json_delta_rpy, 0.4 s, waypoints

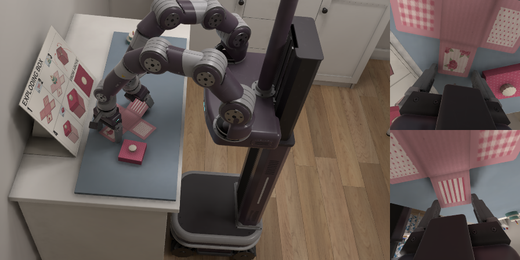R 389 -78 54, -24 -37 -90, 84 -55 0, 77. L 498 91 29, 0 0 -100, -83 55 0, 85. Base. Camera 265 1143 1315, -6 -65 -76, -100 -2 9

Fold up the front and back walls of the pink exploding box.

{"right": {"position": {"x": 0.2, "y": 0.9, "z": 1.6}, "rotation": {"roll": -2.5, "pitch": 1.5, "yaw": 0.0}, "grip": 0.78}, "left": {"position": {"x": 0.0, "y": 0.5, "z": -7.3}, "rotation": {"roll": -0.1, "pitch": -0.2, "yaw": 0.0}}, "base": {"forward": -0.1, "left": -0.1, "turn_left": 0.0}}
